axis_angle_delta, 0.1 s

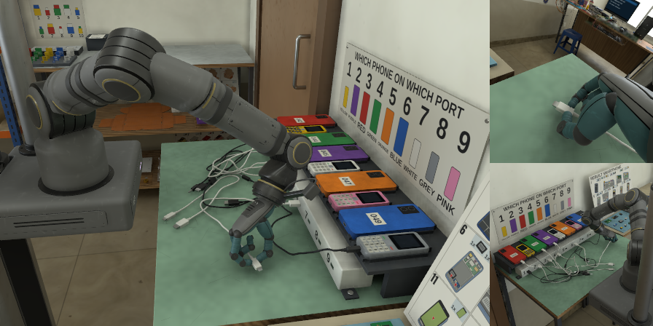R 399 -245 15, 9 -36 -93, -97 -26 0, 3, tips 15 27 90, 15 48 92, 6 38 53. Base. Camera 297 -776 502, 14 88 -46, 99 -15 1

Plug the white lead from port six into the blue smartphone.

position: -0.6 -3.6 0.5; rotation: -0.08 0.00 -1.00 3.3; gripper: 0.0; thumb: 0.1 0.5 -0.2; index: 0.1 -0.6 -0.3; middle: 0.0 0.0 0.0
base: 0.0 0.0 0.0
